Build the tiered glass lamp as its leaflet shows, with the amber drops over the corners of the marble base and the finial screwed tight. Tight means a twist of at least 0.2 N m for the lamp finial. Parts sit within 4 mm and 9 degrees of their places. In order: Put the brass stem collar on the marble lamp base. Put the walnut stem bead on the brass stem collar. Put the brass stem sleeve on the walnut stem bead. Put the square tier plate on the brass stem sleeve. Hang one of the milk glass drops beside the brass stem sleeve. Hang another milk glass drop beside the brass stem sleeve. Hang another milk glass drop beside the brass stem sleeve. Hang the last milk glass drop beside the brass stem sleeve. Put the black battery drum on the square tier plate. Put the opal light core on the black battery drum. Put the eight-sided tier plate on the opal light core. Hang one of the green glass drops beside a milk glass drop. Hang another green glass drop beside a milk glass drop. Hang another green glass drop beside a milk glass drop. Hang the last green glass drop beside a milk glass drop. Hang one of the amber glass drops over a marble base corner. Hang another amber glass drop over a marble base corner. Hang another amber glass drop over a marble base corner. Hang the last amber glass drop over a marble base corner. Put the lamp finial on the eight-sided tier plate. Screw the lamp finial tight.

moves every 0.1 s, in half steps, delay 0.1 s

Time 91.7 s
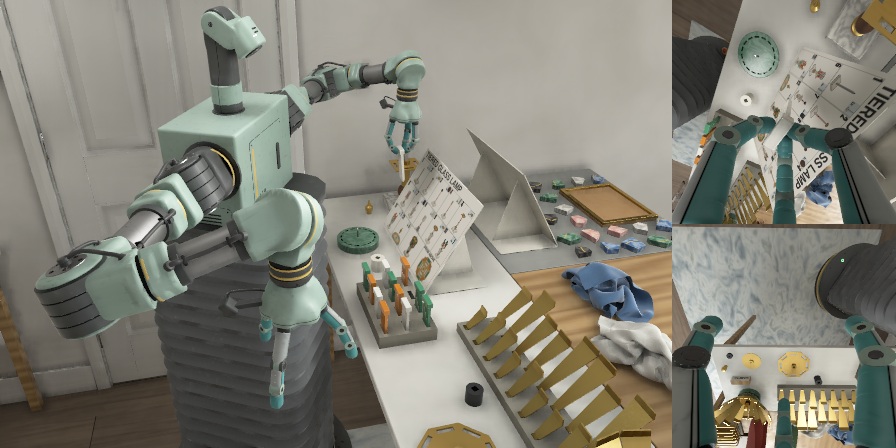C529 R483648414500600500530500595142t500418647i571541647m429541647e416609402 L544659658495600497533504594010t500511644i517490647m492498643e484622684

L464494635e445476513
L470496637e451462512
Re503498501 L479500636503500501500e465456508
Re504498500 L489504637e483456503
L504516634
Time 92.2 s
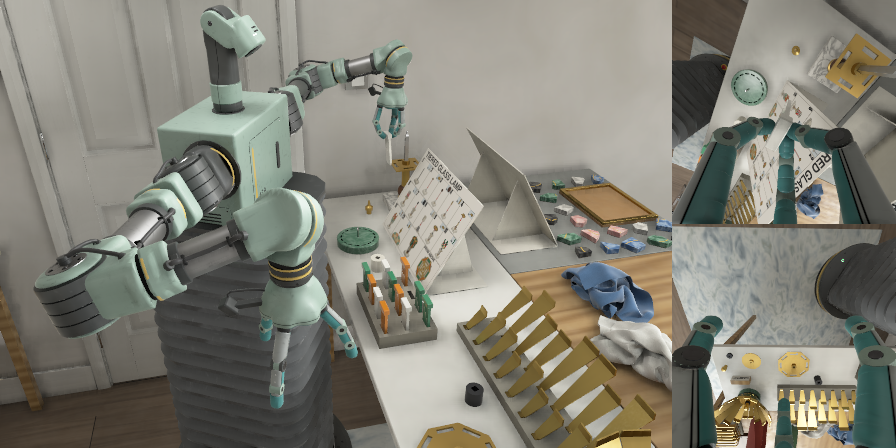C529 R482648414500600500530500595142t500418647i571541647m429541647e416609402 L538658684494600497532505594010t500511644i517490647m492499643e473616687

L517530629
L534550615
L547564598
L551566574
L546558551503500501500i485511492m508500496
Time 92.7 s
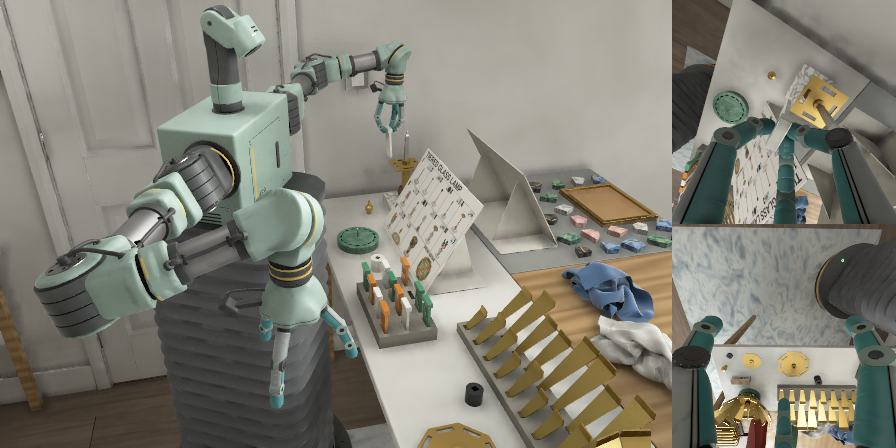C529 R483648414500600500530500595142t500418647i571541647m429541647e416609402 L544667709494600497532505594010t500511644i517490647m492499643e484614685

L530538526
hold
hold
hold
hold
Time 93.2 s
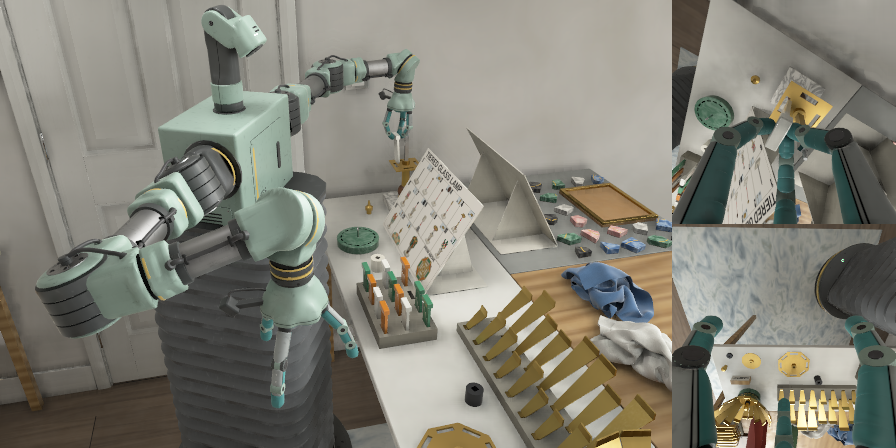C529 R483648414500600500530500595142t500418647i571541647m429541647e415609402 L549673714493600498532504594010t500511644i517490647m492499643e491615683

Lm508499496
hold
L501502497
L500502496
hold
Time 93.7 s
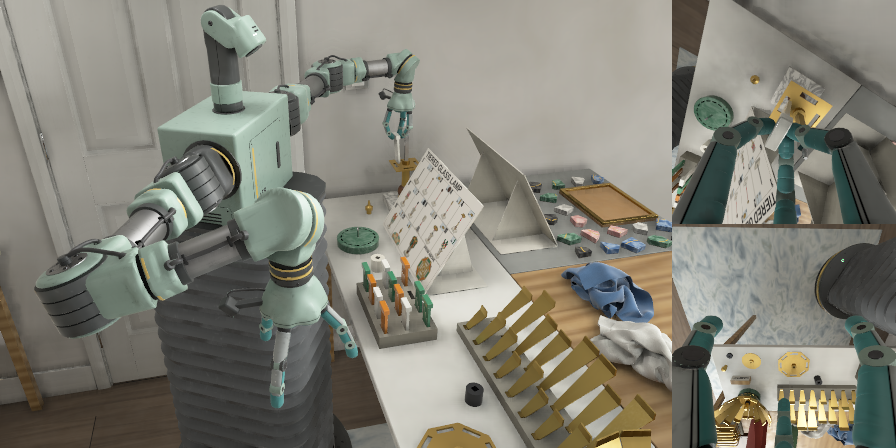C529 R483648414500600500530500595142t500418647i571541647m429541647e416609402 L549673714493600498532504595010t500511644i517490647m492499643e491615683

hold
L496500498
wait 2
L499500498499504503500i485512491m508498497
L498502497500508507500
L500504496500510512500
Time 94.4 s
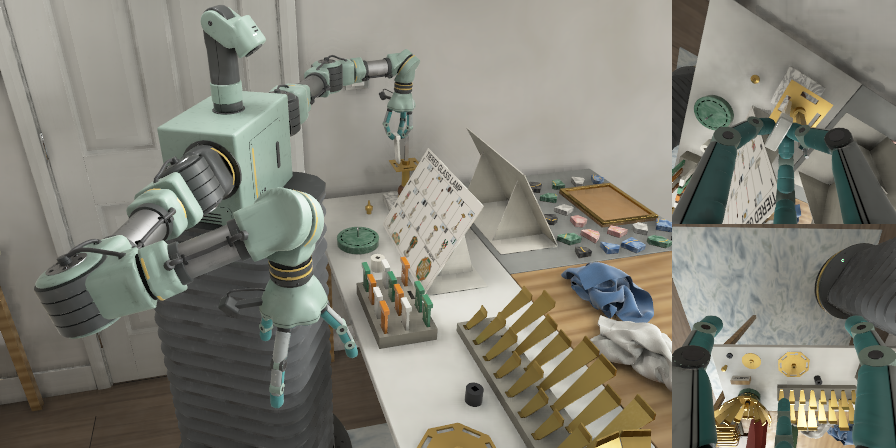C529 R483648414500600500530500595142t500418647i571541647m429541647e416609402 L549673714493600498533504594010t500511644i517491647m492498643e492615682

L500508496499508510500
L500510496500504507500
L499512498
L497512499
L496512500
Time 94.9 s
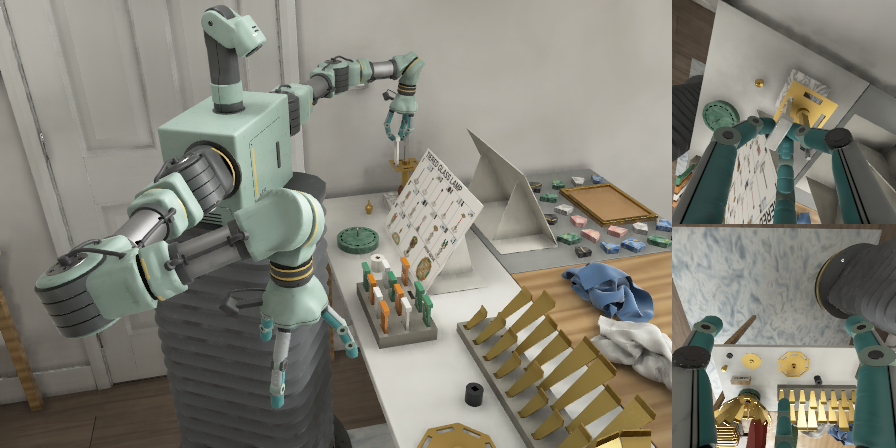C529 R483648414500600500530500595142t500418647i571541647m429541647e415609402 L550675713487599498537507593010t500511644i518491647m492498643e495615681

L496514498
L496514498
L497514499
L497514499
hold
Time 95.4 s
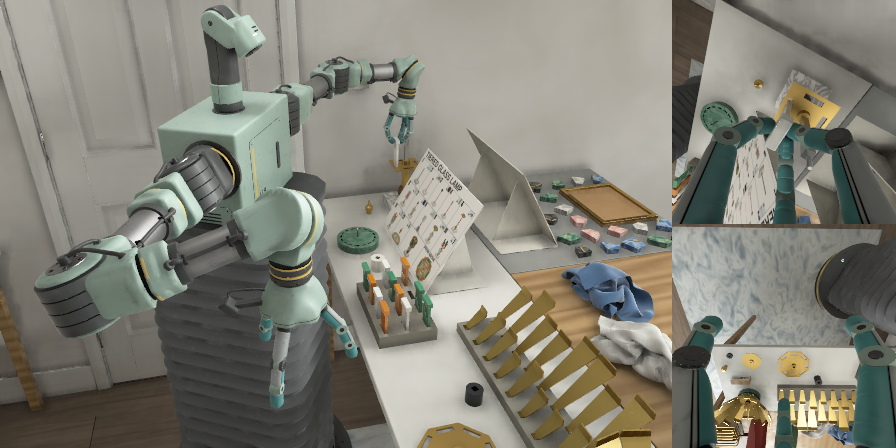C529 R483648414500600500530500595142t500418647i571541647m429541647e415609402 L549677713487599498537507593010t500511644i518491647m492498643e495615681

hold
hold
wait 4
L494500499
hold
hold
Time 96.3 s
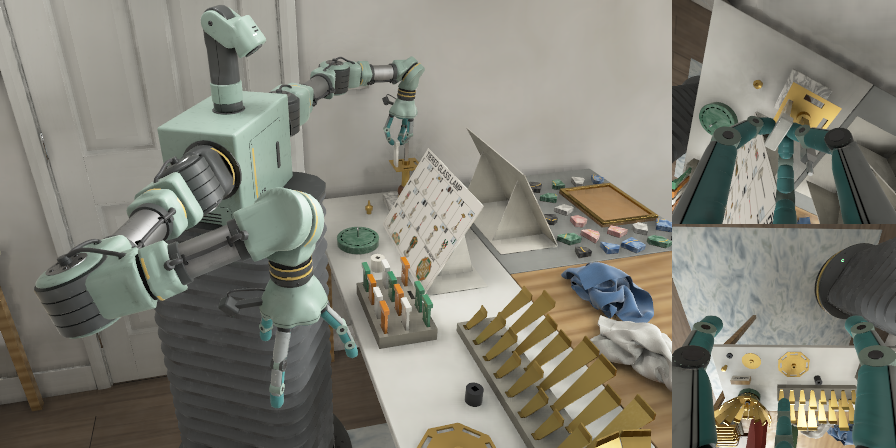C529 R483648414500600500530500595142t500418647i571541647m429541647e415609402 L549678713487599498537507593010t500511644i518491647m492498643e495615681

hold
hold
L499524498
L499548498
L499568498501502494500
L497568499503502489500
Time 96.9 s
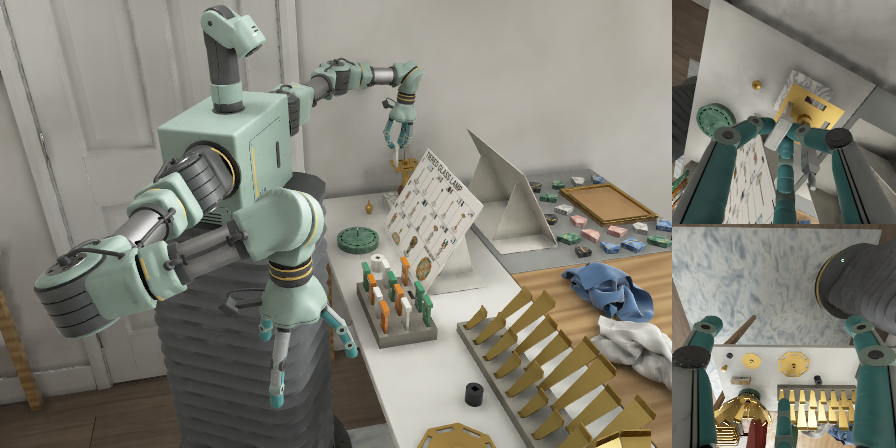C529 R483648414500600500530500595142t500418647i571541647m429541647e415609402 L549684713487599498537506593010t500511644i518491647m492498643e496616681

L493554500504502476500
L490536499505500466500
Re504496500 L487526499506500456500e399496528
L490524495506500456500t500496498i488508494m505499498e403502523
L492528495504500462500t500499499i496503498m502500499e422510515
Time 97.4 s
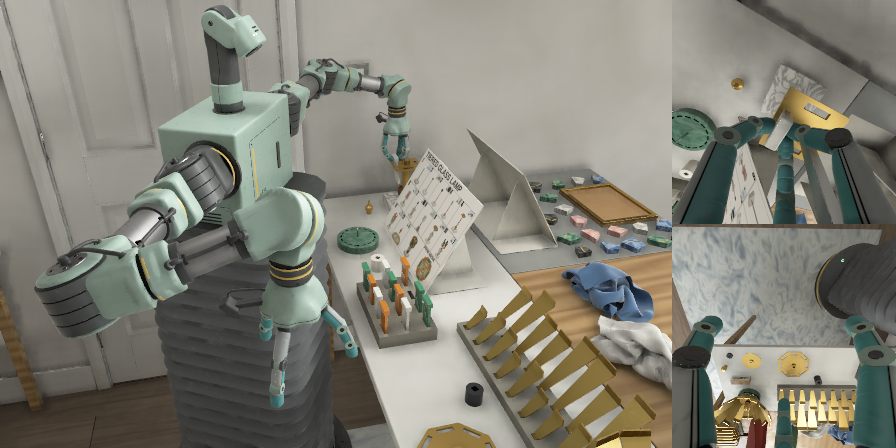C529 R482648414500600500530500595142t500418647i571541647m429541647e415609402 L548693714510599502538494592010t500511644i518491647m492498643e480616685

L498526497502500473500t500501500i501500500m499500500
L499516498501500483500t500502500i502499500m498499500
L500502500t500503500i502499500m497498500
hold
hold
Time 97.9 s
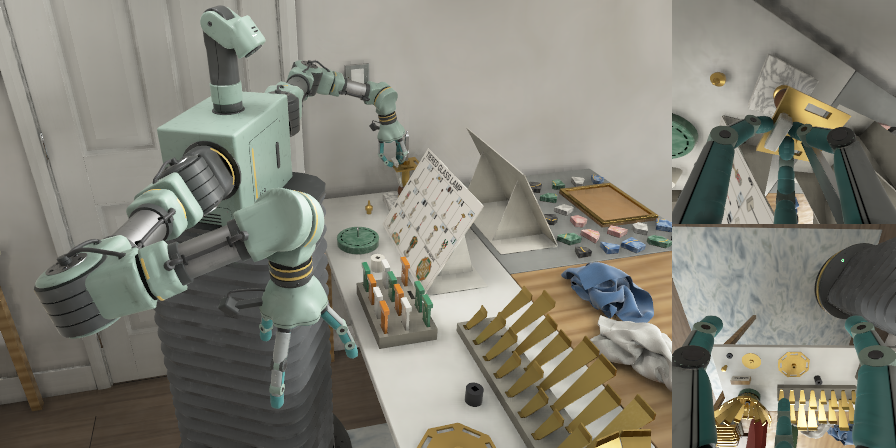C529 R483648414500600500530500595142t500418647i571541647m429541647e416609402 L549696713523597504537488592016t500515644i521489648m489497643e473617687

hold
Lm500499500
L497500499
L497496499t500504501i503498500m496497501
L497480499t500506501i502498499m493495502
L494462499t500506501i500499499m493494502
L489452493t500505501i498501499m495495502
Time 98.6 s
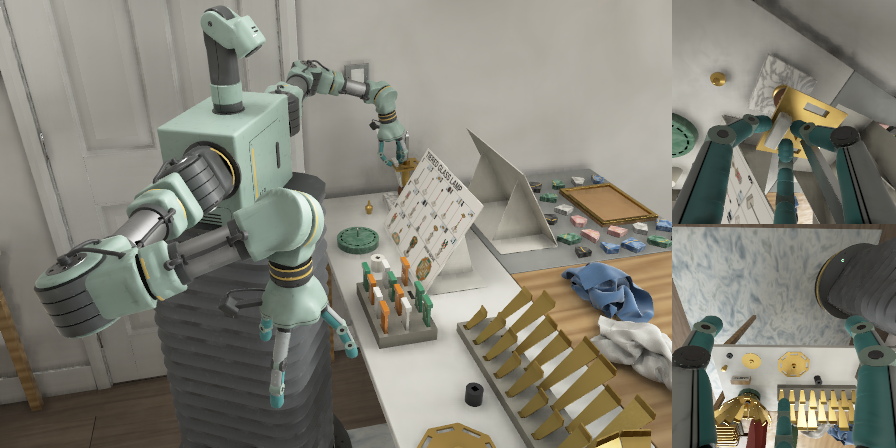C529 R483648414500600500530500595142t500418647i571541647m429541647e416609402 L549694713523597504537488592025t500519645i523487647m484493644e472616687

L479454482499500503500t500503501i498501500m497496502
L465466451499498506500
L450476420498498508500e440486502
L442488392498498508500
L445494379498498508500m499500500
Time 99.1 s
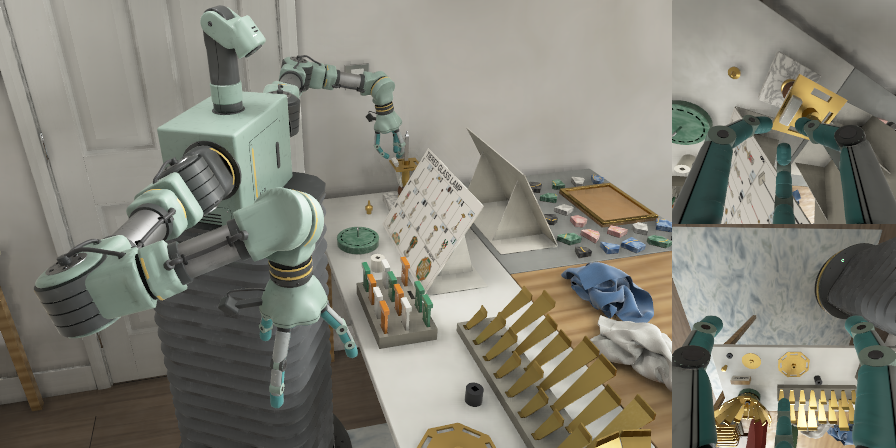C529 R483648414500600500530500595142t500418647i571541647m429541647e416609402 L542686704519598503536490593030t500523646i521488647m481489646e462613687

L455500372498496508500
L465504369498496508500e490490499
L476506367496498509500e507496500
L485506366496498509500e531504500
L492508366497498511500e548506501
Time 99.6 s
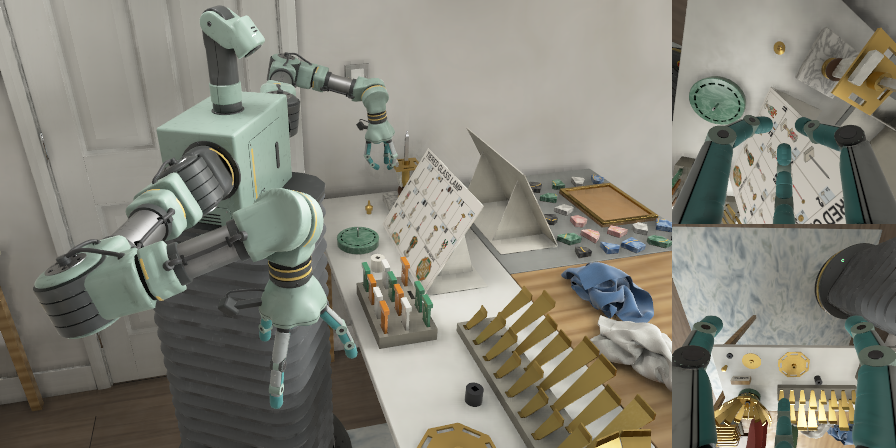C529 R482648414500600500530500595142t500418647i571541647m429541647e416609402 L534686677514599503535492593030t500523646i521488647m480489646e460611687

L499508366497498511500
L503510366496498509500
L508512365496498509500
L511514366496496509500
L511514366496496509500
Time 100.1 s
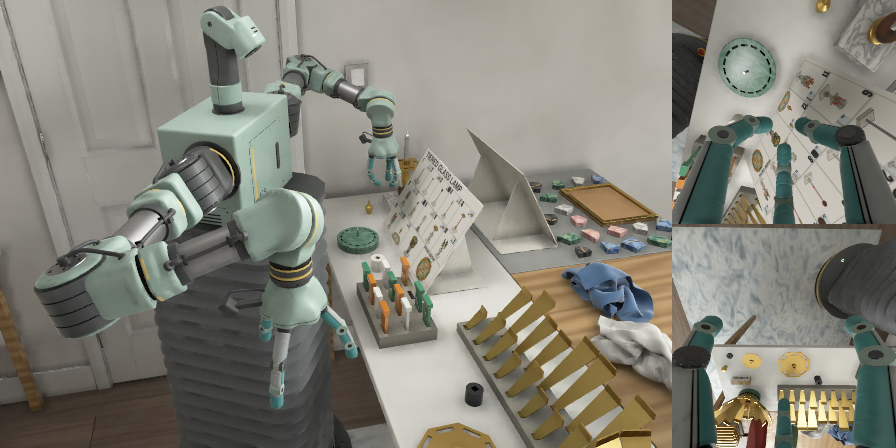C529 R483648414500600500530500595142t500418647i571541647m429541647e416609402 L535687648506600502534496594030t500523646i521488647m480489646e477613686

L511514366498496508500
L511514366498498508500
L513516367
L511516366e632522436
L509518367498500501500e629522424
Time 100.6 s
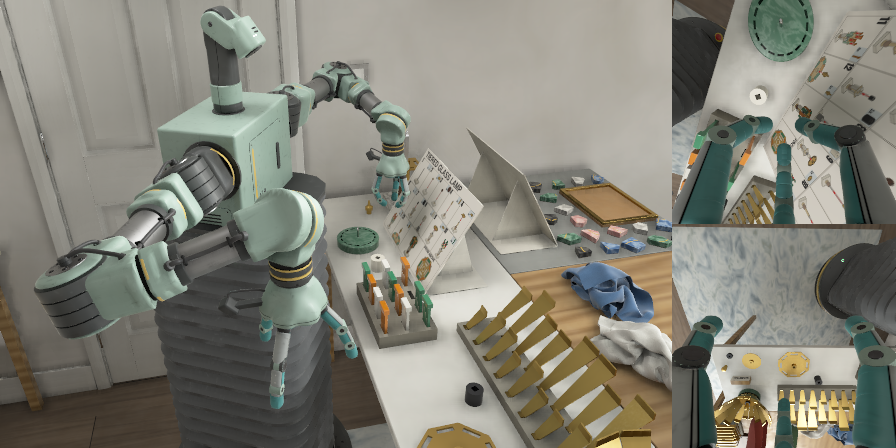C529 R483648414500600500530500595142t500418647i571541647m429541647e416609402 L538690616500600501532499595030t500523646i521488647m480489646e505619677

L506518366e626522414
L506520366e623522402
L504520368e615526393
L504520368
L502520367
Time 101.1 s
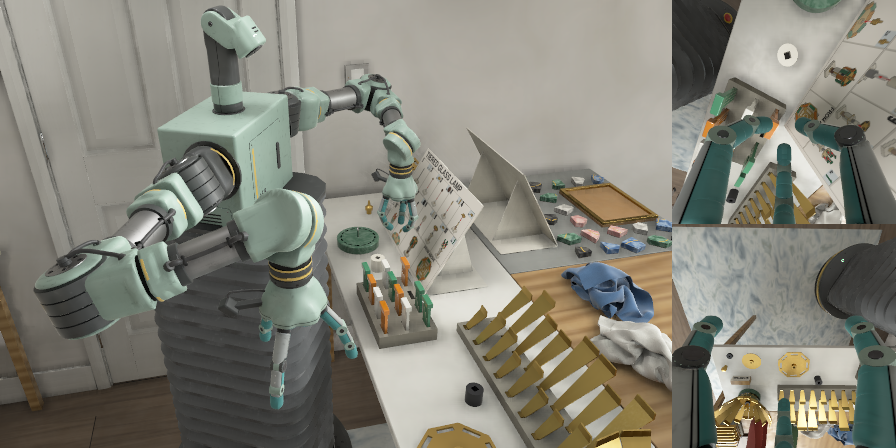C529 R483648414500600500530500595142t500418647i571541647m429541647e415609402 L539694590500600501532499595030t500523646i521488647m480489646e530624656

L499522366
L497520367
L496520368
L496520368
L497520370
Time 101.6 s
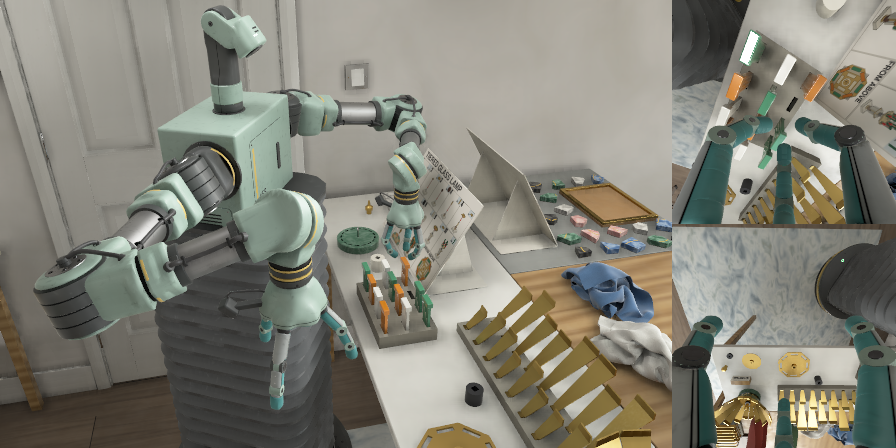C529 R482648414500600500530500595142t500418647i571541647m429541647e415609402 L539698562500600501532499595030t500523646i521488647m480489646e546632628

L497518374e533516368
L499514392
L501510415
L501506450
L500504477
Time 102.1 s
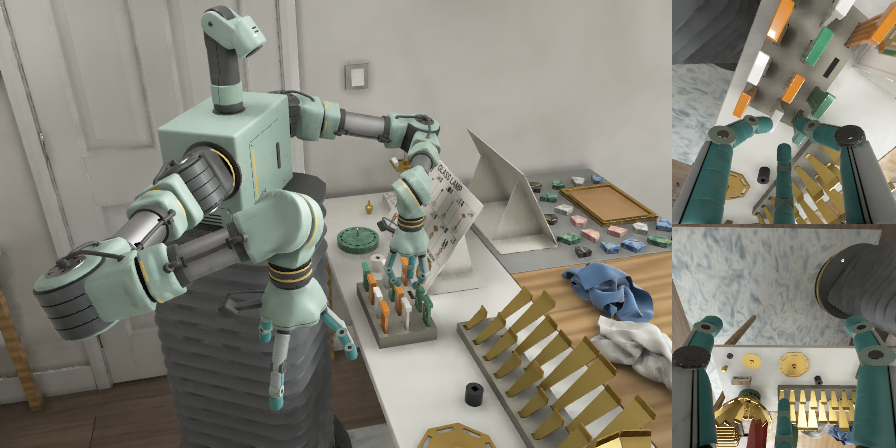C529 R482648414500600500530500595142t500418647i571541647m429541647e415609402 L540701536500600501532499595030t500523646i521488647m480489646e551635605

hold
hold
hold
hold
hold
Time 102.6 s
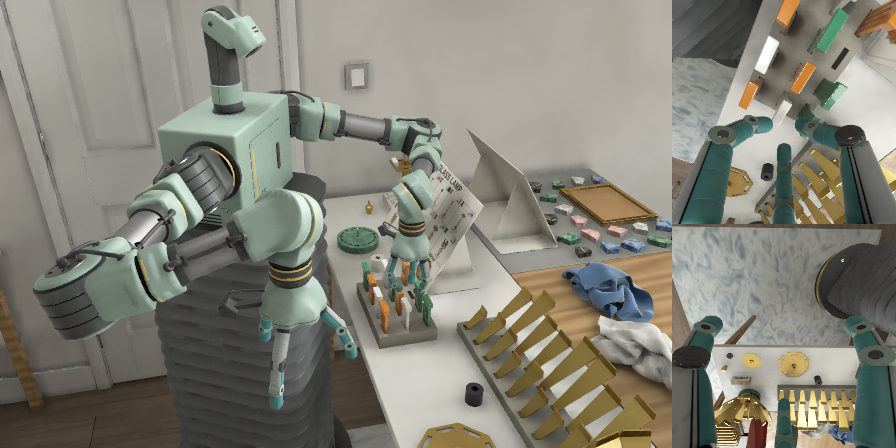C529 R482648414500600500530500595142t500418647i571541647m429541647e415609402 L540701536500600500532500595030t500523646i521488647m480489646e551635604

L500502504
hold
L500502507
hold
hold
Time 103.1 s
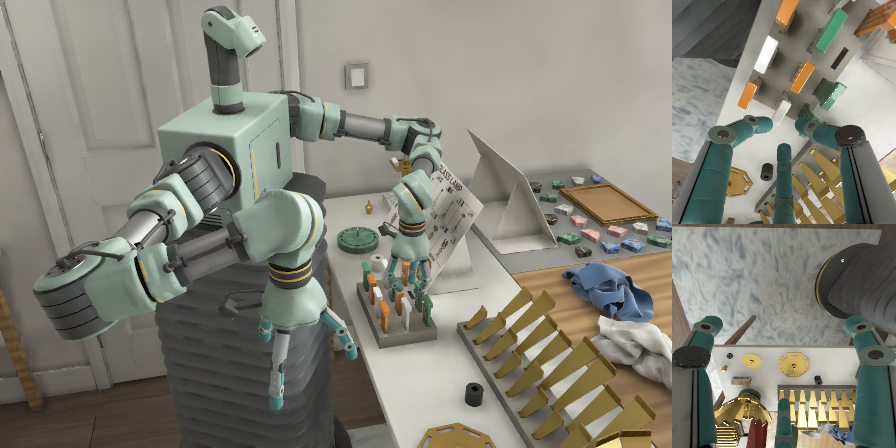C529 R482648414500600500530500595142t500418647i571541647m429541647e415609402 L540701536500600500532500595030t500523646i521488647m480489646e551635605

hold
L498520501500498500500
L498538501
L498560501
L499568503t500496500i496502500m503502500
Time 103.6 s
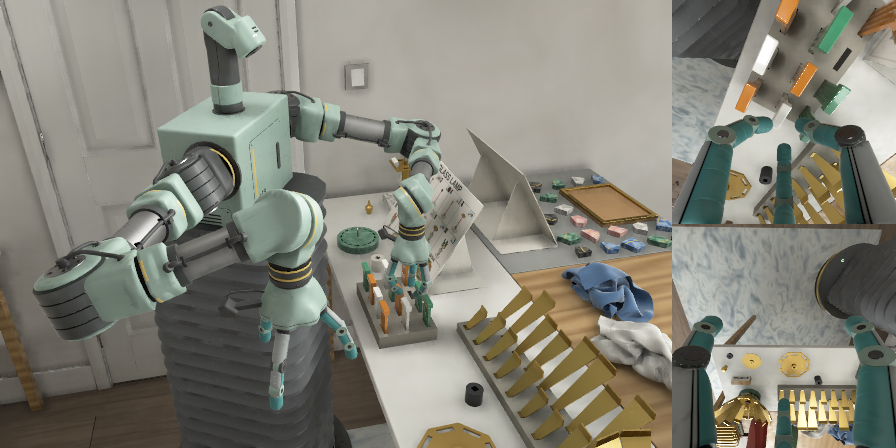C529 R482648414500600500530500595142t500418647i571541647m429541647e415609402 L540706536500600500531500595030t500523646i521488647m480489646e550639605

L498562504i495503500m504502500
L498546504t500496500i495503500m504502500
L499524503t500496500i495503499m504502500
Lt500496500i499500499m504502500
Lt500499500i498501499m501500500
